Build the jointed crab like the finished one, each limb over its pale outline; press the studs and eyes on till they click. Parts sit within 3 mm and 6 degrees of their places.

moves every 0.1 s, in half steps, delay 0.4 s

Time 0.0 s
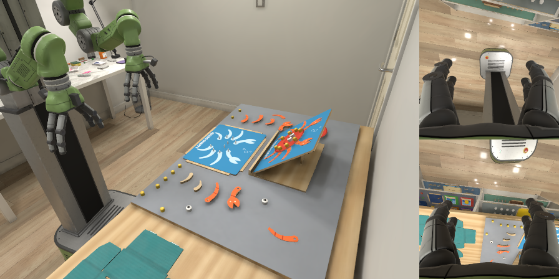C532 R396590415500600500538500592126t518426647i518574647m482574647r482426647e335554452 L426590497500600500462500408126t518574647i518426647m482426647r482574647e369546545

R498498501 L498498501
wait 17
Lt500499500i500501500m500501500r500499500
R507494495500502500500t500506500i500494500m500494500r500506500 Lt500494500i500506500m500506500r500494500
R517488489500504500500t500512500i500489500m500489500r500511500 Lt500488500i500512500m500512500r500488500
R533484476500508500500i500489500m500489500r500511500e535480479 Lt500488500i500512500m500512500r500488500e500502500
R548484459500512500500t500509499i500489499m500489499r500511499 Lt500491500i500511500m500511500r500489500
R563488437499516498500t500506500i500489500m500489500r500511500 Lt500494500i500511500m500511500r500489500
R565492417497520499500t500505500i500489500m500489500r500511500 Lt500495500i500511500m500511500r500489500
R535496401497522499500t500506500i500488500m500488500r500512500 Lt500495500i500511500m500511500r500489500
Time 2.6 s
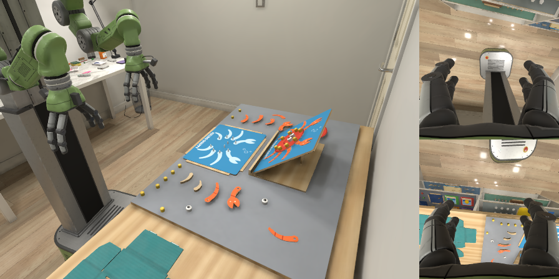C532 R399588413500600501540500592115t518435647i518566647m482566647r482434647e339552449 L426590497500600500462500408114t518565647i518435647m482435647r482565647e369546545

R492498397499522498500t500507500i500489499m500489499r500511499 L498498501t500494500i500511498m500511498r500489498
R443498413499522498500t500508500i500489494m500489494r500511494 Lt500493500i500511494m500511494r500489494
R409496436497520499500t500508500i500488489m500488489r500512489 Lt500492500i500512489m500512489r500488489
R406496461497518499500t500508498i500487485m500487485r500513485 Lt500491499i500513486m500513486r500487486
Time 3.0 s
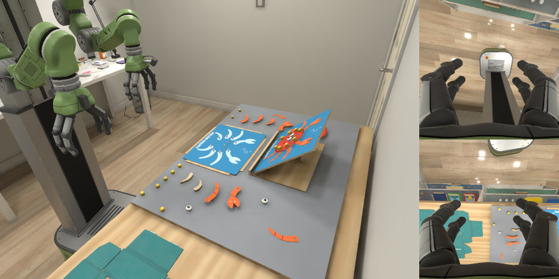C532 R412586398499600500552500586094t518443647i518553647m482553647r482447647e353549438 L426590497500600500462500408093t518557647i518448647m482448647r482552647e369546545

R421496476497514499500t500509495i500489489m500489489r500511489 Lt500491495i500511489m500511489r500489489
R447498487498510501500t500509492i500490494m500490494r500510494 Lt500491491i500510494m500510494r500490494
R472500494t500510488i500490498m500490498r500510498 Lt500491488i500510498m500510498r500491498
R488502498501502502500t500511488i500488499m500488499r500512499 Lt500489488i500511499m500511499r500489499
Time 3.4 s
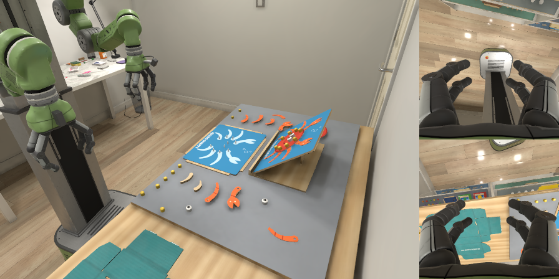C532 R399586381500600500564500577069t518452647i518537639m482537639r482463639e348549434 L426589496500600500462500408069t518548647i518463639m482463639r482537639e369546545

R496500500t500510492i500495500m500495500r500505500 Lt500490492i500507500m500507500r500493500
Rt500508497i500495500m500495500r500505500 Lt500491496i500505500m500505500r500495500
Rt500506499e492468512 Lt500492499i500504500m500504500r500496500
Rt500505500e492468512 Lt500492500
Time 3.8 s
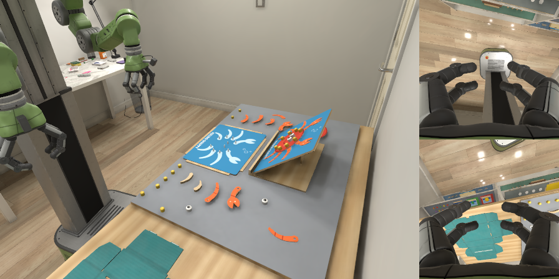C532 R389586378500600500569500573040t518467634i518523631m482523631r482477631e345550435 L426589497500600500462500408040t518534635i518477631m482477631r482523631e369546545

R497498503t500507500 Lt500495500
Rt500506500i500499500m500499500r500501500 Lt500495500
Rt500501500 Lt500495500r500499500
Rt500501498i500496498m500496498r500504498 Lt500499499i500502499m500502499r500498499
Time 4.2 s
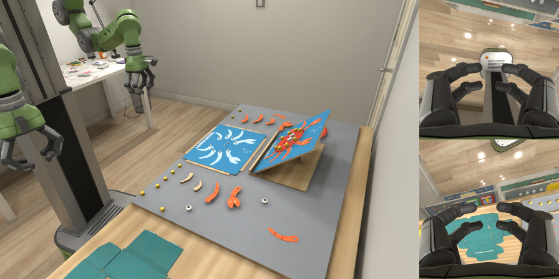C532 R389586378500600500569500572028t518475631i518519631m482519631r482481631e345549435 L426589497500600500462500408026t518524631i518482631m482482631r482518631e369546545

Rt500502500i500499500m500499500r500501500e492468512 L499498503t500498498i500505498m500505498r500494498
R497498503t500503499i500497499m500497499r500503499 L497498503t500499500i500501500m500501500r500499500
Rt500502501i500502501m500502501r500498501 Lt500497499i500503499m500503499r500497499
Lt500499501i500497501m500497501r500503501
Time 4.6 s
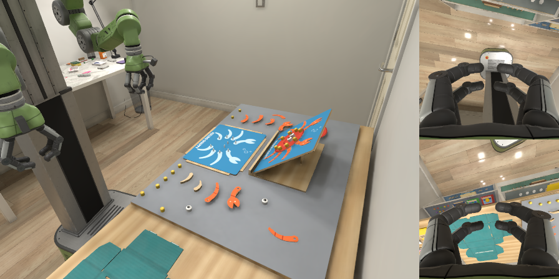C532 R389586378500600500569500572022t518480631i518518631m482518631r482482631e345549435 L426589497500600500462500408018t518518631i518484630m482484630r482516630e369546545

hold
B502500499
B508502497
L501500502 B518504494
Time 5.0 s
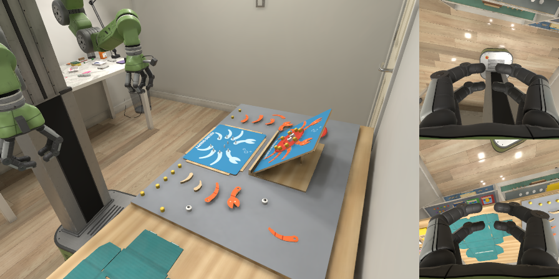C532 R389586378500600500569500572018t518482631i518517630m482517630r482483630e345549436 L426589497500600500462500408013t518516630i518487629m482487629r482513630e369546545

B528506491
B536508489
B543510486
B549511484
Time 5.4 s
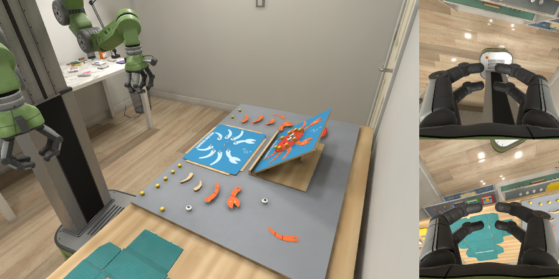C532 R390586377501600500570499572019t518482631i518518631m482518631r482482631e348549435 L428589496500600500461500408016t518516631i518484630m482484630r482516630e373546544

B553511482
B555512482
B555512482
B554512482
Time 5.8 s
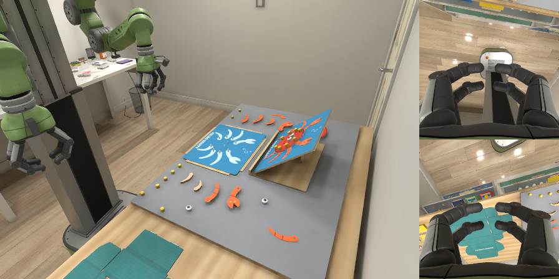C532 R402586372500600500572500570019t518482631i518518631m482518631r482482631e363549431 L444589489500600500458500409016t518516631i518484630m482484630r482516630e392546539

B552511483
B549510484
B543509486
B535508488
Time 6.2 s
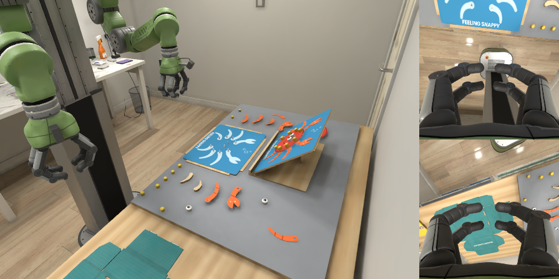C532 R419586364500600500576500565019t518482631i518518631m482518631r482482631e382549425 L467589479500600500453500412016t518516631i518484630m482484630r482516630e418546531

B527506491
B518504494
B509502497
hold
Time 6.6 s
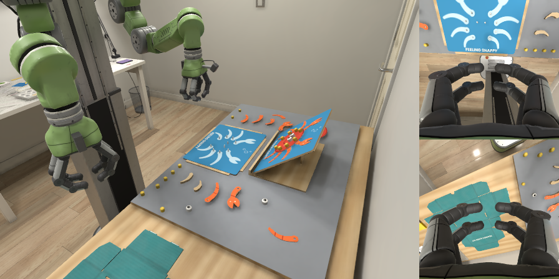C532 R434586355500600500579500562019t518482631i518518631m482518631r482482631e397549419 L488590467500600500449500414016t518516631i518484630m482484630r482516630e437546524

hold
hold
hold
hold
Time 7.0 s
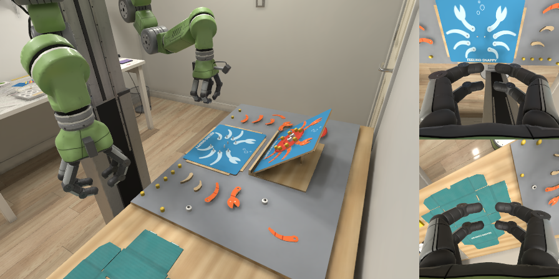C532 R436586353500600500579500561019t518482631i518518631m482518631r482482631e401549418 L492589465500600500448500415016t518516631i518484630m482484630r482516630e442546522

hold
hold
hold
hold
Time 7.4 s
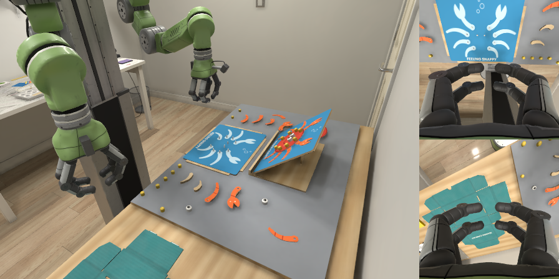C532 R436586354500600500579500561019t518482631i518518631m482518631r482482631e401549417 L491589465500600500448500415016t518516631i518484630m482484630r482516630e443546521

R497500503 L497500503
R499508503e502508499 L499508503e502508499
R501520502e501520497 L501520502e501522497
R500532500e501534497 L500534500e502534499
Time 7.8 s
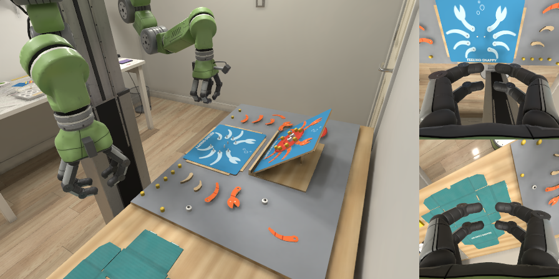C532 R436586353500600500579500561019t518482631i518518631m482518631r482482631e401549417 L492589465500600500448500415016t518516631i518484630m482484630r482516630e442546521

R500542500e500544500 L500544500e500542500
R499552503e500550500 L499552503e500548500
R497550503e500550500 L497550503e500550500
R499546503e500548500 L499546503e500548500
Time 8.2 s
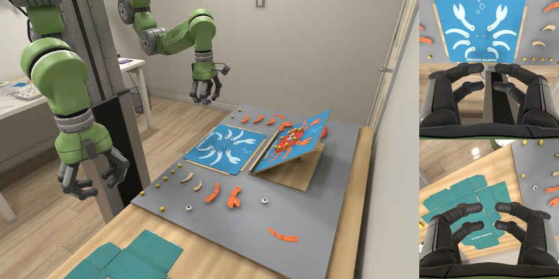C532 R436591354500600500579500561019t518482631i518518631m482518631r482482631e401554417 L491594465500600500448500415016t518516631i518484630m482484630r482516630e443550521

R499546503e500548500 L499546503e500546500
R499544503e500546500 L499544503e500546500
R499542503e500544500 L499544503e500546500
R499542503e500544500 L498542501e502544499
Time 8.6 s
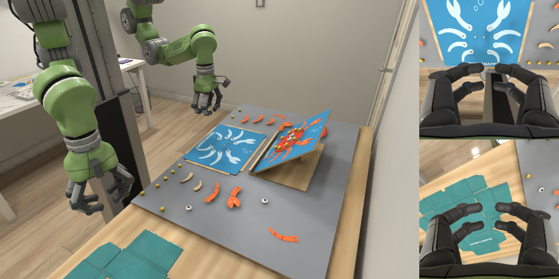C532 R436600353500600500579500561019t518482631i518518631m482518631r482482631e401564417 L491604465500600500448500415016t518516631i518484630m482484630r482516630e442560521

R499542503e500544500 L498542501e502544499
R499542503e502544499 L499544503e500544500
R499542503e502544499 L499544503e500544500
R500542500e502544499 L499542503e500544500
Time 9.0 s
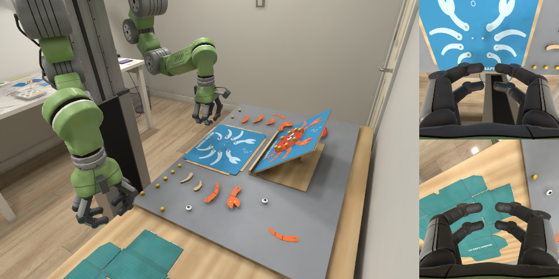C532 R436610354500600500579500561019t518482631i518518631m482518631r482482631e401574417 L491614465500600500448500415016t518516631i518484630m482484630r482516630e442570521

R500536500e501538497 L501536502e502540499
R499526503e501530497 L501526502e503534497
Re501516497 L498512501e501518497
hold
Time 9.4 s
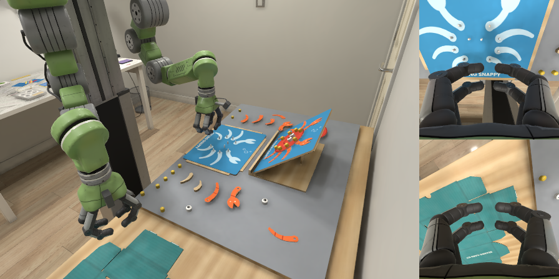C532 R436621354500600500579500561019t518482631i518518631m482518631r482482631e401584417 L491624465500600500448500415016t518516631i518484630m482484630r482516630e442580521

hold
hold
hold
L509500507499496498500
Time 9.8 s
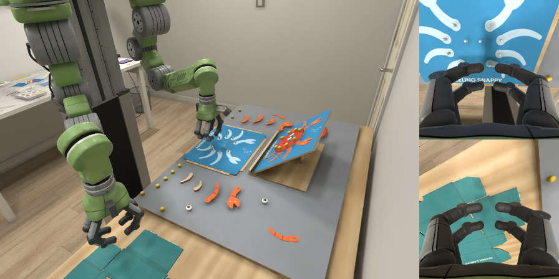C532 R436624354500600500579500561019t518482631i518518631m482518631r482482631e401588417 L491628465500600500448500415016t518516631i518484630m482484630r482516630e443584521

L522500512499488498500
L541500520498478496500
L561498527497470493500
L585498539495458489500
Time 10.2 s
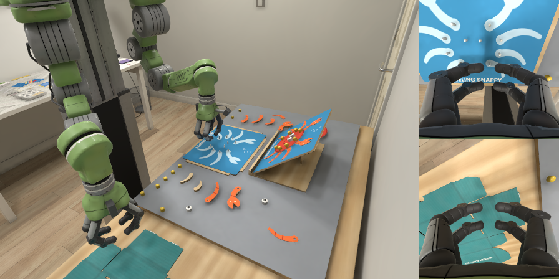C532 R436624354500600500579500561019t518482631i518518631m482518631r482482631e401588417 L492628465500600500449500414016t518516631i518484630m482484630r482516630e443584521

L603498546497448486500
L613496549498444484500
L616496550499444483500
L614496551500442485500
